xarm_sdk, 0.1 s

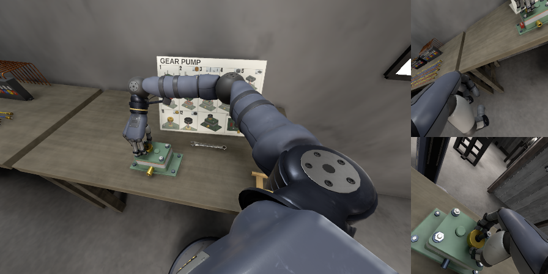R 526 -115 963, 0 0 -100, -61 79 0, 31, tips 15 24 124, 24 71 125, 6 70 125, -10 40 63, -21 39 57. L 401 400 1099, 0 0 -100, -86 51 0, 9, tips 18 -30 107, 18 -64 108, 6 -43 74, -10 -40 66, -22 -39 60. Base. Head -42 48. Camera 109 -53 1414, 50 -45 -74, -67 -74 0
right.set_servo_cartesian([526.4, -115.2, 962.9, -180.0, 0.2, -142.5])
right.set_gripper_position(275)
right.move_thumb(14.7, 24.3, 124.1)
right.move_index(23.6, 71.1, 125.3)
right.move_middle(5.8, 69.6, 125.3)
right.move_ring(-9.7, 40.5, 62.8)
right.move_little(-20.8, 39.2, 57.1)
left.set_servo_cartesian([400.9, 399.5, 1099.1, -180.0, 0.1, -120.5])
left.set_gripper_position(76)
left.move_thumb(17.6, -30.1, 106.6)
left.move_index(17.9, -64.2, 107.9)
left.move_middle(5.9, -43.1, 74.4)
left.move_ring(-10.1, -39.9, 66.1)
left.move_little(-21.6, -39.2, 59.9)
base.move(0.0, 0.0, 0.0)
head.move(-41.9, 48.0)

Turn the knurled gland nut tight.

right.set_servo_cartesian([526.5, -115.2, 963.4, -180.0, 0.2, -142.8])
right.set_gripper_position(141)
right.move_thumb(17.7, 51.1, 115.3)
right.move_index(21.6, 55.3, 121.5)
right.move_middle(5.4, 54.8, 120.4)
right.move_ring(-9.7, 40.5, 60.6)
right.move_little(-20.5, 39.8, 54.9)
left.set_servo_cartesian([400.7, 399.8, 1099.2, -180.0, 0.1, -120.5])
left.set_gripper_position(80)
left.move_thumb(17.5, -30.1, 106.6)
left.move_index(17.4, -64.4, 107.3)
left.move_middle(6.7, -43.3, 74.6)
left.move_ring(-10.2, -40.1, 65.7)
left.move_little(-21.4, -39.2, 59.9)
